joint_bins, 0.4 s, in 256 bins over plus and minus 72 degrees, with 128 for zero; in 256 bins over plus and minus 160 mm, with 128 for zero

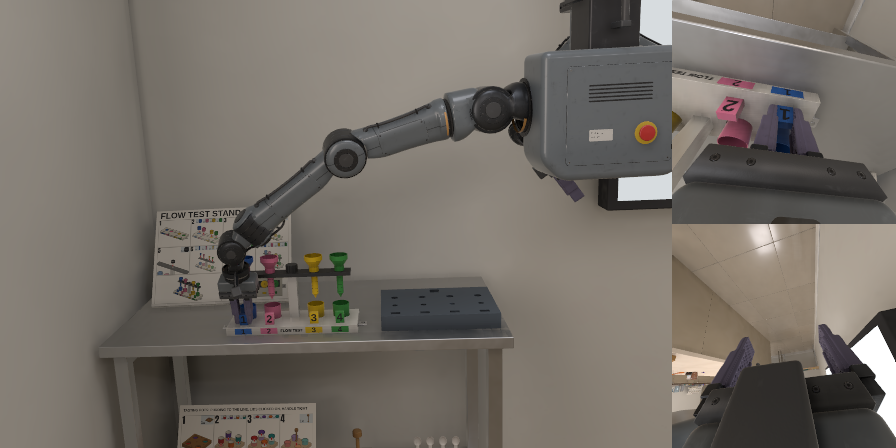R joints 127 -20 -108 117 -72 46 134, 214 -22 312, -11 -57 -81, 98 -18 0, 94. L joints 0 81 -75 35 1 48 84, 151 856 42, 27 -2 -96, 9 100 0, 21. Torso joints 563. Camera -1440 618 606, 98 -1 -20, -2 -100 -5

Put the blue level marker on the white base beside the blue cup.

128 128 128 128 128 128 128 255 128 128 128 128 128 128 128 103 128
